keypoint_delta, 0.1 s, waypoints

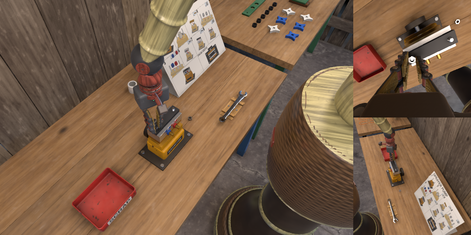R -74 703 506, 0 100 0, 88 0 47, 16. Camera 902, 0 80 60, 100 0 0

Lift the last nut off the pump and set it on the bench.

R500500501529500485472500513
